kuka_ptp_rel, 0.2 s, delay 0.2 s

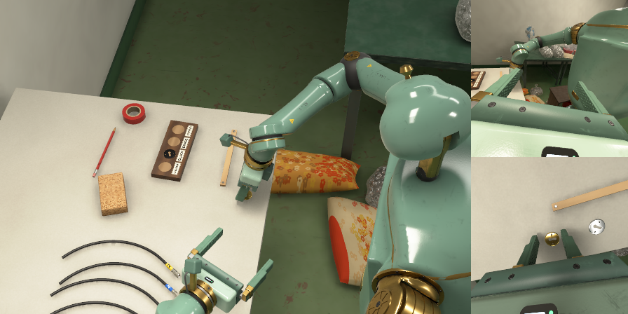R joints 66 49 -77 113 -156 94 32, 486 -214 29, 27 2 -96, 7 -100 0, 44. L joints 41 43 -24 108 -73 96 -94, 391 126 286, -34 -94 -7, -94 35 -4, 110. Torso joints 295. Camera 156 936 1564, 19 -62 -76, -96 -28 -1

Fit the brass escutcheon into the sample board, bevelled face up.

R: PTP_REL {A1 -0.43, A2 -0.16, A3 -0.03, A4 -0.62, A5 -0.04, A6 -0.65, A7 -0.02}
L: PTP_REL {A1 0.11, A2 -0.08, A3 -0.11, A4 -0.18, A5 -0.06, A6 0.06, A7 -0.04}
